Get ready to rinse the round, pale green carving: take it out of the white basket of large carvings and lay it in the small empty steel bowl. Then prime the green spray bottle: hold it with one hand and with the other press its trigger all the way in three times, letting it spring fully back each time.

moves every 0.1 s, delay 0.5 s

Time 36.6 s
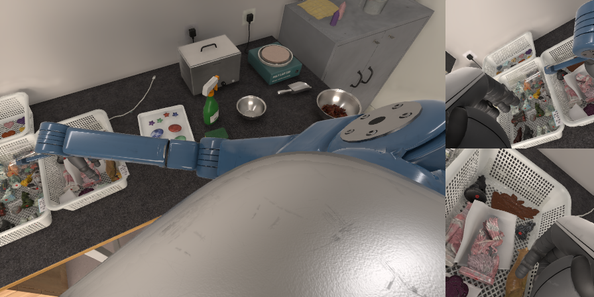C555 R381697367513598482471521594027t521533676i522600678m509562605r486557593l469555584e496640343 L364633301500600499568500427136t521515675i530352677m506351678r482350673l460353646e391653204

hold
hold
hold
R502504498498499500500t500498500i500502500e497497502
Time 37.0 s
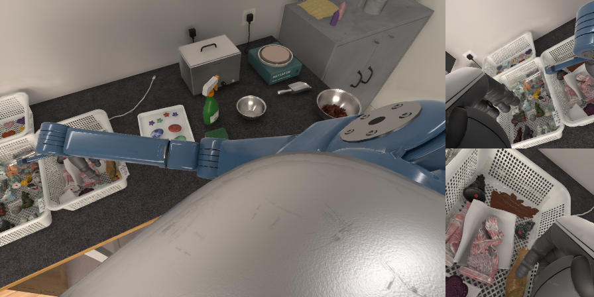C555 R381697367513598482472521594027t521533676i522600678m509562605r486557593l469555584e496641343 L364633301500600499568499427136t521515675i530352677m506351678r482350673l460353646e391653204

R502511495495499499500
R504520493492498498500
R504524490490498497500
R505525492491498497500
R504520493493499498500
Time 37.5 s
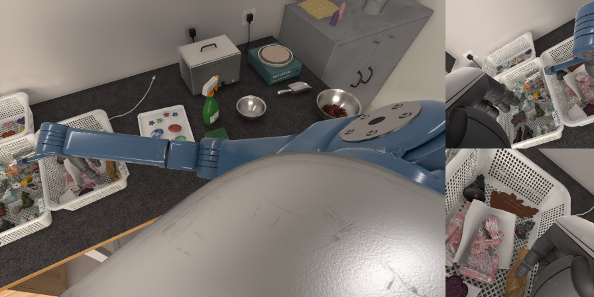C555 R381697367513598482472521594027t521533676i522600678m509562605r486557593l469555584e496641343 L364633301500600500568500427136t521515675i530352677m506351678r482350673l460353646e391653204

R503516496496499499500
R502512497498499500500
R501510500
R501509500
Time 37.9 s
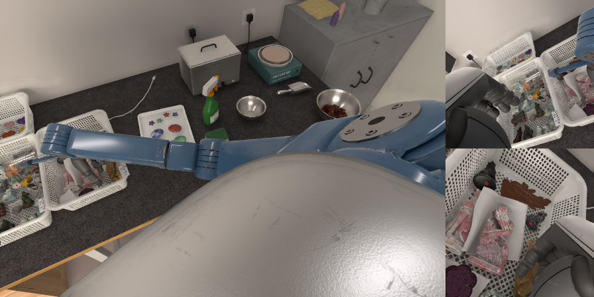C555 R382704364516595473471531591029t521531676i522602678m509562605r486557594l469555584e495641342 L364633301500600499568500427136t521515675i530352677m506351678r482350673l460353646e391653204

R501506500
hold
Ri499505501
Ri499506501
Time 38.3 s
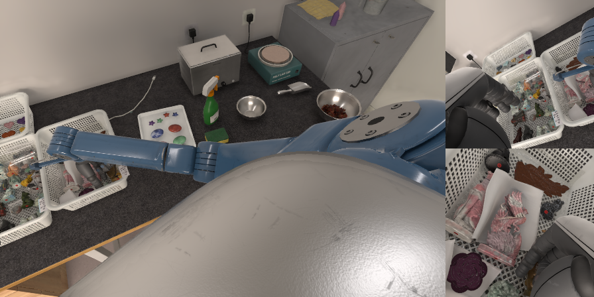C555 R383712362519592466470538587029t521531676i522602678m509562605r486557594l469555584e494642340 L364633301500600499568500427136t521515675i530352677m506351678r482350673l460353646e391653204

hold
R502504498500500500500i500508501
R502503498502500501500t501501500
R502501498504500502500i500509501
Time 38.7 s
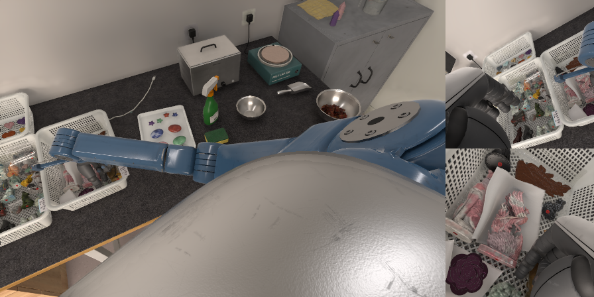C555 R382713363519593467470537588028t521530676i522598677m509561605r486557594l469555584e493642340 L364633301500600500568500427136t521515675i530352677m506351678r482350673l460353646e390653205

R502499499507500502500i499509502
R501499499508500502500t501499500i499511501
R501499500508500503500t501498501
R500499502507500502500
R499499506506500502500t502500501i500497500
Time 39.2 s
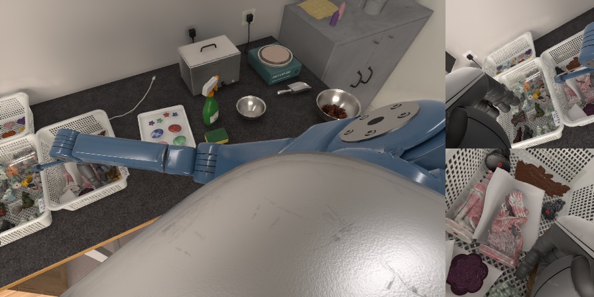C555 R382713363518593468470536588029t521530676i522599677m509562605r486557593l469555584e494642340 L364633301500600499568500427136t521515675i530352677m506351678r482350673l460353646e390653205

R498500508505500501500i501494500e497496505
R498501509504499501500t503503500i500494500
R498501509504499502500t503505499
R498501509504499502500
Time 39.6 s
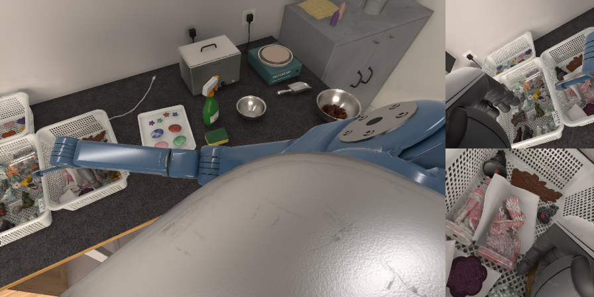C555 R382713363515596477468526591036t520528677i521610679m509562605r486557593l469555584e497644339 L364633301500600500568499427136t521515675i530352677m506351678r482350673l460353646e391653205

R500501506504501501500t502506499
R502501500503502501500
R504500494502504501500t501505499
R506499492502505501500t501505499
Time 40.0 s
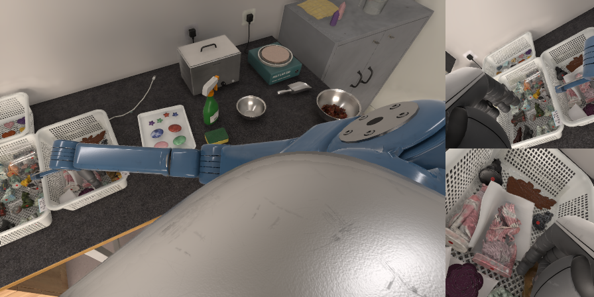C555 R381712366514598484467520592038t521524678i522606679m509562605r486557594l469555584e497643341 L364633301500600500568500427136t521515675i530352677m506351678r482350673l460353646e390653205

R506499491502505500500t501503500
R505498492502504500500t501501500
R504497495501503500500t499497501
hold
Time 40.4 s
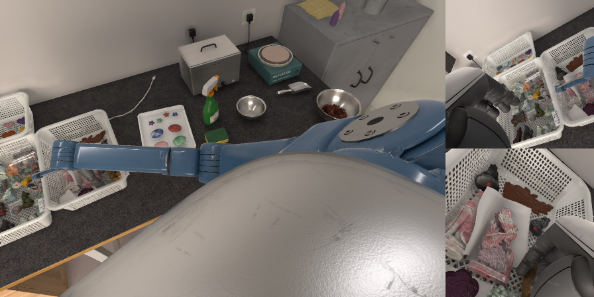C555 R380712368512598487467516593035t522527677i521605679m509562605r486557593l469555584e497643341 L364632301500600500568500427136t521515675i530352677m506351678r482350673l460353646e390653205

R502499499500501500500
hold
Ri500499499
hold
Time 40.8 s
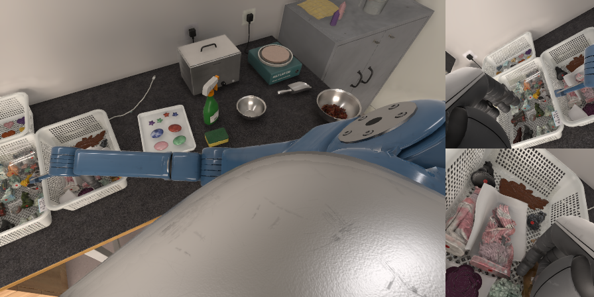C555 R381711365510599488473514595030t523532676i521605679m509562605r486557593l469555584e498645338 L364632301500600499568499427136t521515675i530352677m506351678r482350673l460353646e391653205

hold
R502498500
hold
R502498500
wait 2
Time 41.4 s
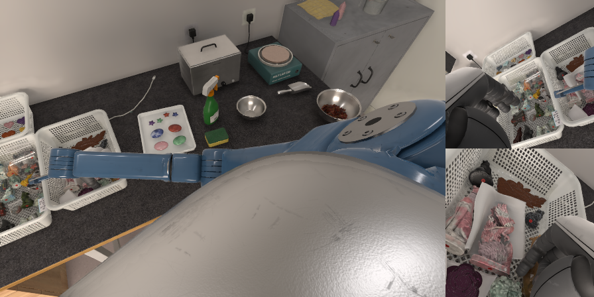C555 R382711364510599488475514596033t522529677i521604678m509562605r486557593l469555584e498645338 L364632301500600499568499427136t521515675i530352677m506351678r482350673l460353646e391653205

R501499499501502501500
R500499498502504501500i500500501
R499499496504507501500
R498500495504508502500
R498502495504507502500
R499504497503505501500
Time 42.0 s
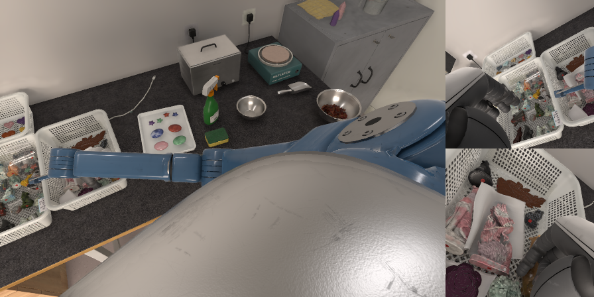C555 R382711364510599488475514596033t522529677i521604678m509562605r486557594l469555584e498645338 L364633301500600499568499427136t521515675i530352677m506351678r482350673l460353646e391653205

R500507499
R501508500t500502500i500496500
R501506499i500496499
R500502498t500507499i500492498m500500498r500500499l501500499
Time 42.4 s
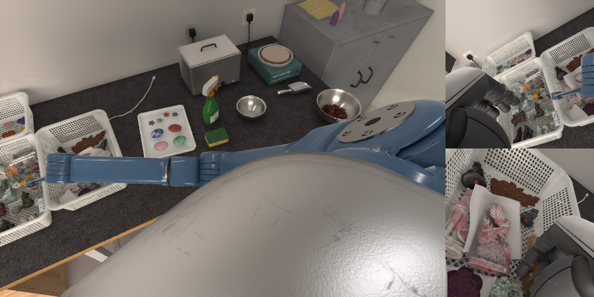C555 R381711363507599492482510598033t522529677i522605679m509562605r486557593l469555584e497646335 L364633301500600499568499427136t521515675i530352677m506351678r482350673l460353646e391653205

Rt501512498i501487498m500500495r500500496l501501496
R501500499t501515497i501486497
Rm500500495r500500496l501501496
Rt500512498i501488498m500500496r500500496l501501497
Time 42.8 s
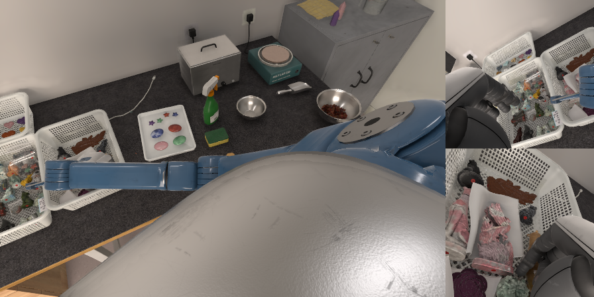C555 R381714363507600494487507599032t521529677i522604679m509562605r486557594l469555584e496647333 L364633301500600499568500427136t521515675i530352677m506351678r482350673l460353646e391653205

Rm500500496r500500496l501501497
Rt501512498i502487498m500500496r500501496l500501497
Rm500500496r500501496l500501497
Rt501513497m500500496r500501496l500501497
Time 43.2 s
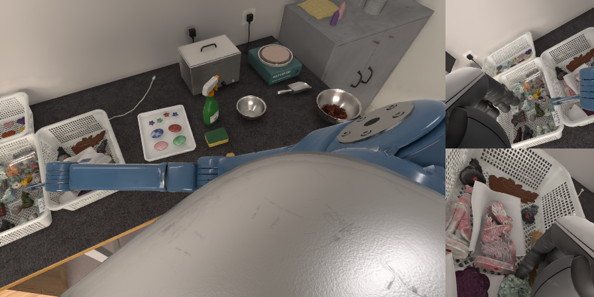C555 R380715362506600494487507599021t522536676i522596677m509561601r486557590l470556581e495647333 L364633301500600500568500427136t521515675i530352677m506351678r482350673l460353646e391653205

Rm500500496r499501496l500501497
hold
R501496500m500502498r499502498l500501498
R501489501
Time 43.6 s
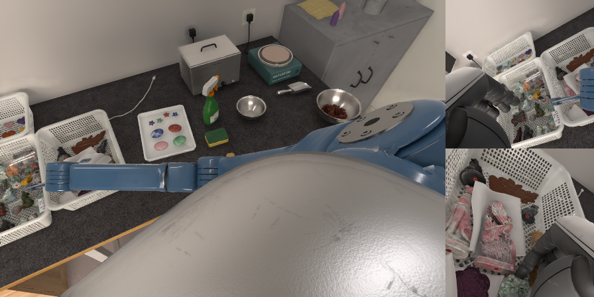C555 R380715362506600494487507599021t522537676i522596678m509562596r486557586l470558577e495647333 L364633301500600500568500427136t521515675i530352677m506351678r482350673l460353646e391653205

R501481501
R500474502m500501499r500502499e496493508
R500467502e495491510 L502498499
R499458504e493490511
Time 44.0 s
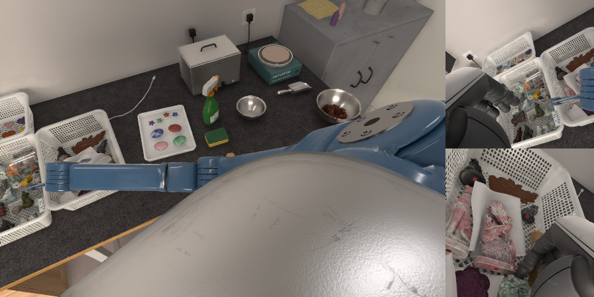C555 R380715362506600494487507599021t522537676i522596678m509562591r486559581l469559574e495647333 L364633301500600499568499427136t521515675i530352677m506351678r482350673l460353646e391653205

R503452505e495491512
R509447508e499490516
R522453513e512493520
R538467518e528499521
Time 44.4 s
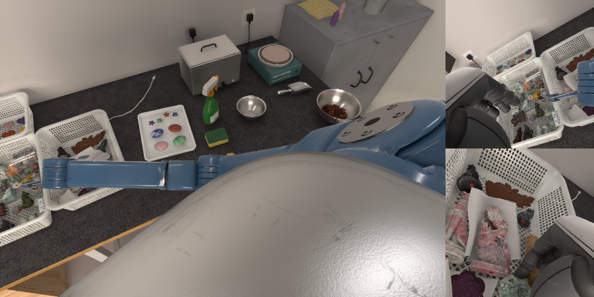C555 R380709362506600494487507599022t522537676i522596678m509564590r486560580l469560573e496646334 L364633301500600499568499427136t521515675i530352677m506351678r482350673l460353646e391653205

R552484521499499499500e543505520
R558494522e550506518
R559498522500499499500e552505517
R558500522500499499500e553503515 L501499500
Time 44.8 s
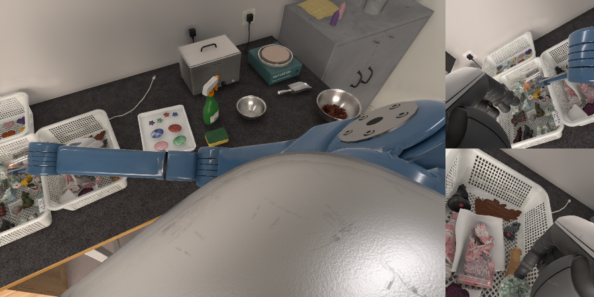C555 R381692364506600494487506599022t522537676i522596678m509564589r486561580l469560572e496643339 L364633301500600500568499427136t521515675i530352677m506351678r482350673l460353646e391653205

R558499522e554501514
R558499522500499499500e554498512
R558500521e555495511
R557500521499499499500e555492510
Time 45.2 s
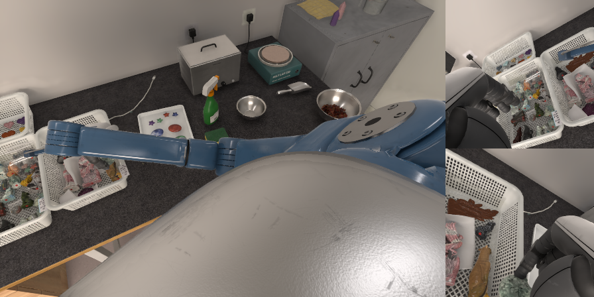C555 R398683372505600494486506599022t522537676i522596678m509564589r486561580l469560572e511644347 L364632301500600500568499427136t521515675i530352677m506351678r482350673l460353646e391653204

R557499521499499499500e555490509
R557499521500499499500e555488508
R556499520500499499500e555485507
R556499520500499500500e555481506
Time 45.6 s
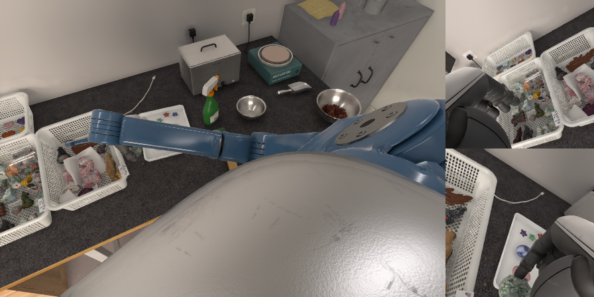C555 R420683380505600495484506599022t522537676i522596678m509564589r486561580l469560572e533645352 L364632301500600500568499427136t521515675i530352677m506351678r482350673l460353646e390653204

R556498521500499500500
R557498520
R556498520500499499500
R556499520
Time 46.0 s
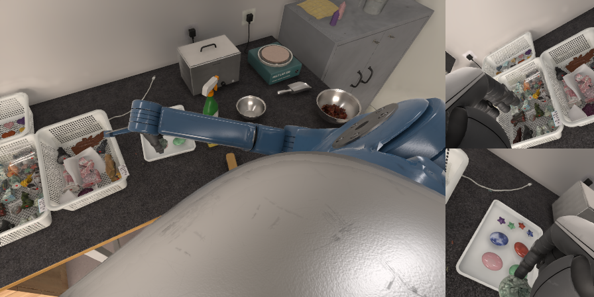C555 R443683389506600495483506598022t522537676i522596678m509564589r486561580l469560572e556642356 L364633301500600500568499427136t521515675i530352677m506351678r482350673l460353646e390653204

R555498520500499499500e551463502
R555498521500499499500e550457503
R553498524
R551499528500499500500
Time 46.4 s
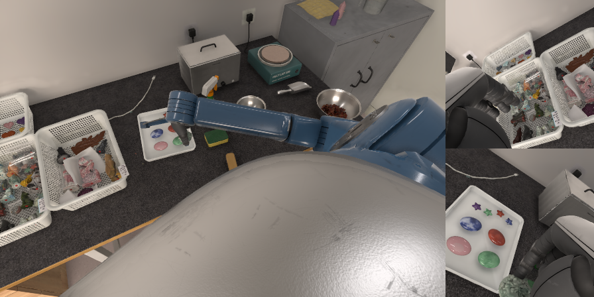C555 R465683397505600495481506598022t522537676i522596678m509564589r486561580l469560572e580633357 L364632301500600500568499427136t521515675i530352677m506351678r482350673l460353646e390653204

R547499534501498500500
R544499539501497500500
R538499544501497500500
R533499548501498500500e509471508
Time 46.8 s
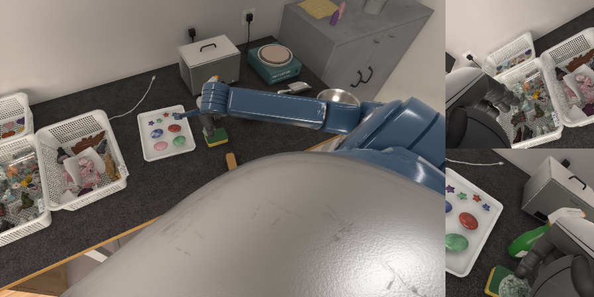C555 R487683406506600495480506598022t522537676i522596678m509564589r486561580l469560572e601618357 L364632301500600500568500427136t521515675i530352677m506351678r482350673l460353646e390653204

R528500551501498500500
R525499553501497500500
R524503552501497500500t501512498 L500499498
R524508550502497500500
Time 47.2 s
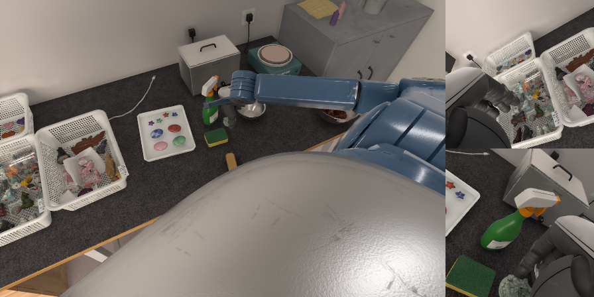C555 R506684420506600495477506597022t522537676i522596678m509564589r486561580l469560572e615600358 L364632301500600499568500427136t521515675i530352677m506351678r482350673l460353646e389653204

R523516541
R520522530502499500500
R516523518
R511520509
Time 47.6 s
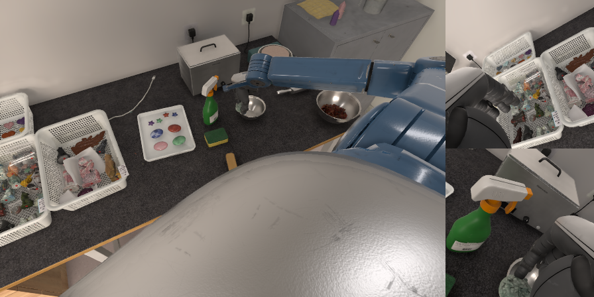C555 R518684440507600495473507596022t522537676i522596678m509564589r486561580l469560572e618590361 L364632301500600499568500427136t521515675i530352677m506351678r482350673l460353646e389653204

R506513502
hold
hold
R499498498
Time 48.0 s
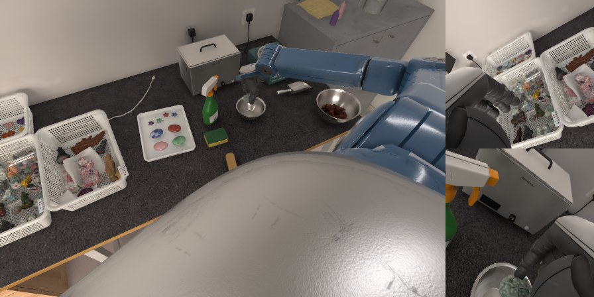C555 R527690458507600495470507595022t522536676i522596678m509564589r486561580l469560572e615593363 L364632301500600499568500427136t521515675i530352677m506351678r482350673l460353646e389653204

hold
hold
hold
R499498498
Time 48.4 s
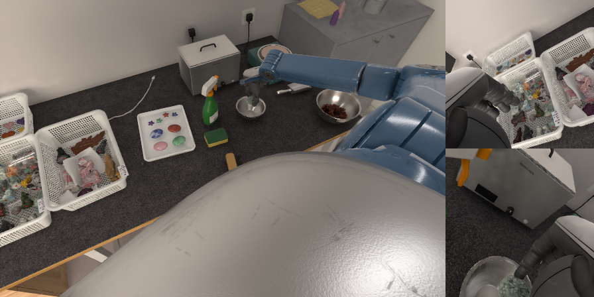C555 R530697461507600496470506595022t522536676i522596678m509564589r486561580l469560572e614597362 L363632301500600499568500427136t521515675i530352677m506351678r482350673l460353646e389653204

R498498497
hold
hold
hold
R500503499500500501500
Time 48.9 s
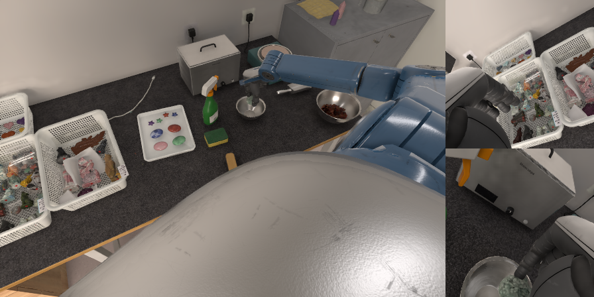C555 R530697461507600497470505595022t522536676i522596678m509564589r486561580l469560572e614597362 L364632301500600499568499427136t521515675i530352677m506351678r482350673l460353646e389653204

R500510498
R501519498
R501524498
R501524498
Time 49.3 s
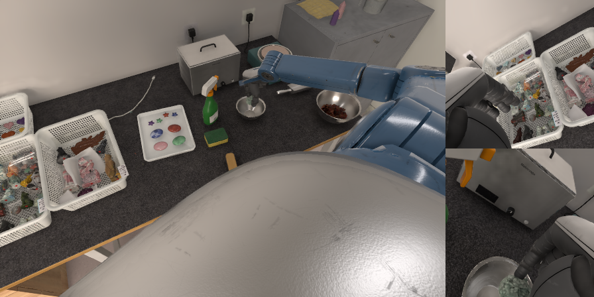C555 R530697460507600497470505595022t522536676i522596678m509564589r486561580l469560572e613597362 L364632301500600499568499427136t521515675i530352677m506351678r482350673l460353646e389653204

R500521498
R501515499
R500513498
R500510499
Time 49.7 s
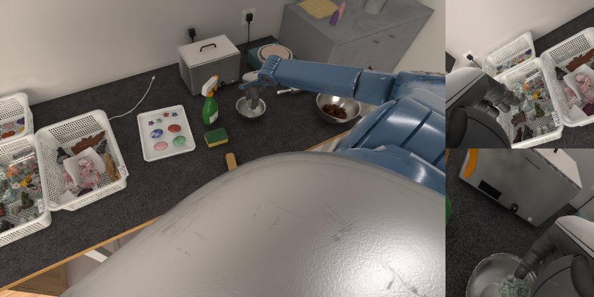C555 R530702460506600496469505595022t522536676i522596678m509564589r486561580l469560572e612600361 L364632301500600499568500427136t521515675i530352677m506351678r482350673l460353646e389653204

R500510499t502509498i501490497
R500505499t500503499i500497499
R501501499t500499500i500501500
hold
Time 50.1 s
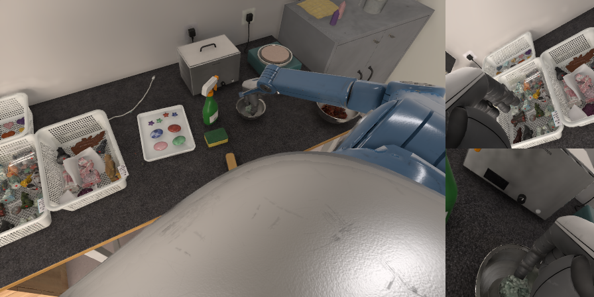C555 R530711460506600496469506595022t522536676i522596678m509564589r486561580l469560572e609606359 L364632301500600499568500427136t521515675i530352677m506351678r482350673l460353646e389653204

Ri500501500
Rt499498500i500501500
Rt499496500i500502500
Ri500503500
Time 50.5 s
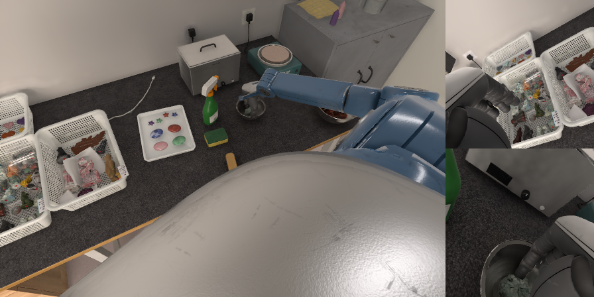C555 R530715460506600496469505595023t522536676i522597678m509564589r486561580l469560572e608609359 L364632301500600499568499427136t521515675i530352677m506351678r482350673l460353646e389653204

Rt499495500
hold
Rt500494501i500504500
Rt500494501
Rt500493501r501500500l499500500
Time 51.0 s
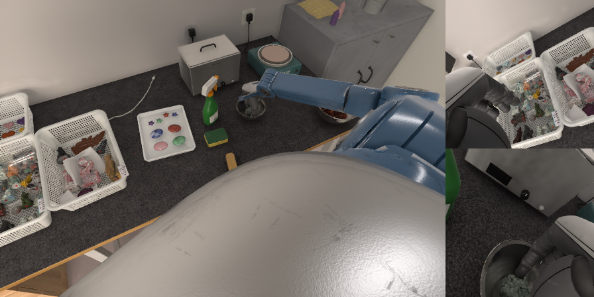C555 R530715460506600497469505595024t522536676i522598678m509564589r486561580l469560572e608609359 L364632301500600499568499427136t521515675i530352677m506351678r482350673l460353646e389653204

hold
Rt500493502i500505501
Rt500492502r499500500l501500500
R500496498l501500500
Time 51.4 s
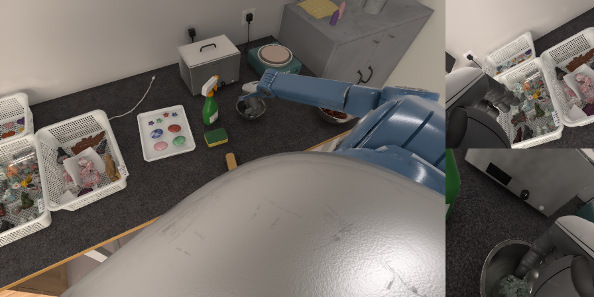C555 R530715460506600497469505595025t522535676i522598678m509564589r486561580l469560572e608609359 L364632301500600499568499427136t521515675i530352677m506351678r482350673l460353646e389653204

R500491498
R500483498t500492501
R499476498
R498469498t500501500i499499500m500499504r500499502l501498503
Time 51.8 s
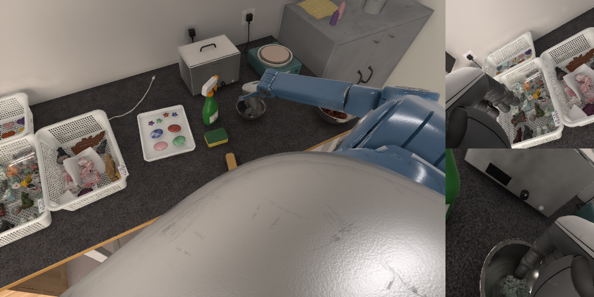C555 R530715460506600497469505595025t522535676i523599678m509564589r487561580l468560572e608609359 L364632301500600499568500427136t521515675i530352677m506351678r482350673l460353646e389653204

R496463498t500505499i499498499m500498509r500498506l501499504
R493460498m500497511r500498504l501497507e505478509
R488461497i500499500m500499510r500498509l501499503
R487468497m500500507l502497505
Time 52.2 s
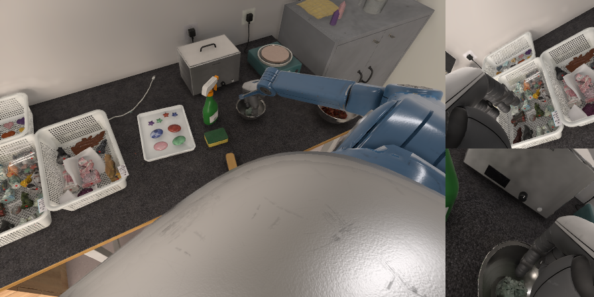C555 R530712460506600497470505595034t521528678i523603678m509564589r486561580l468560572e609607359 L364632301500600499568499427136t521515675i530352677m506351678r482350673l460353646e389653204

R488476497t500501500m500500503r500499507l501498504
R492485498m500500503
Rr500500502l500500502
Rr500500501l500501502
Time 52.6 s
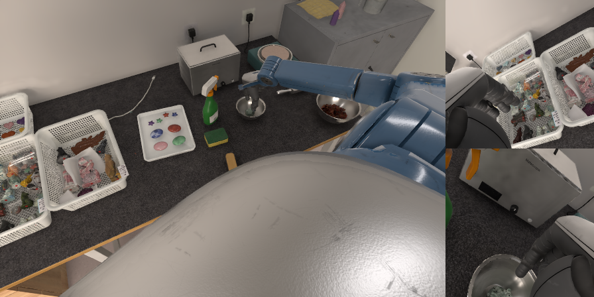C555 R528699460506600497470504595030t521531677i522601678m509562597r486559585l469558577e613599361 L364632301500600499568499427136t521515675i530352677m506351678r482350673l460353646e389653204

hold
hold
Rl501500501
Rt500495501i500506501m499501506r500499502
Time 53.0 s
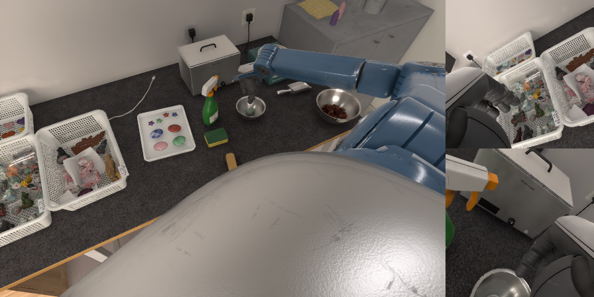C555 R524689459506600497470505595028t522532677i522601678m509561604r486557592l470555582e613595363 L364633301500600499568499427136t521515675i530352677m506351678r482350673l460353646e390653204

Rt499481503i501522503m498503527r499498519l502497508
Rt500464501i501536501m497531559r497515555l501501537
Rt500461498i507536498m497576564r494557575l496533565
Rt501471496i504522496m499573542r497585557l487580556
Ri506511497m500550513l489582526
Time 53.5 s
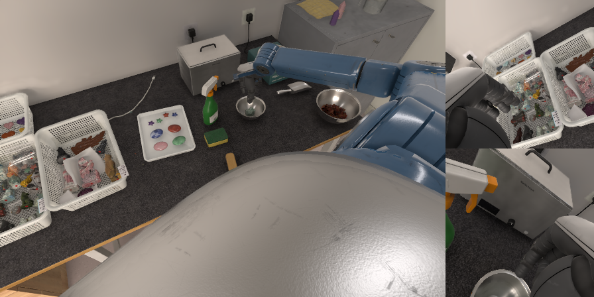C555 R524689459506600497470505595028t522532677i522601678m509561605r486557593l469556584e613595363 L364632301500600499568500427136t521515675i530352677m506351678r482350673l460353646e389653204

Rm500524500r502535501l494558496
Rr501517498l501521493
Rt500499500r500511499l501510495
hold
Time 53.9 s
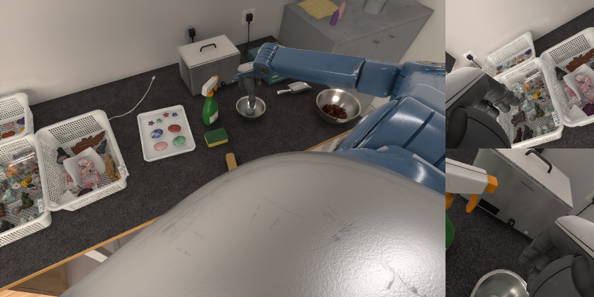C555 R524689459506600497470505595094t521499679i524637680m506591665r483571650l471557624e613595363 L364632301500600499568499427136t521515675i530352677m506351678r482350673l460353646e389653204

Li499500500m500509500r500502500
Li496500500m500537493r500528500l501511505
Li493500500m501572466r501573481l505550508
Li493500499m503574436r503588438l510586480
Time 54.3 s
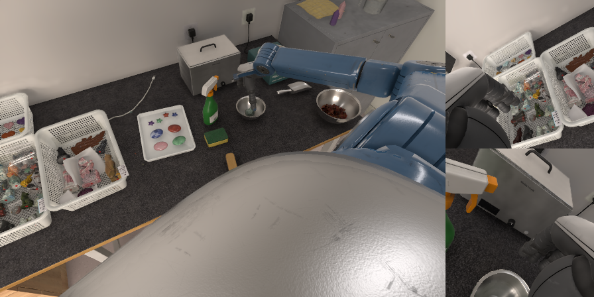C555 R524689459506600497470505595136t522485675i530644678m506647678r483643673l460643648e613595363 L364632301500600499568499427136t521515675i530352677m506351678r482350673l460353646e389653204

Lm503545443r503559426l509577439
Lm502515467r502520445l506540437
Lm501503490l501505459
Lm500501493r501499493l500498491
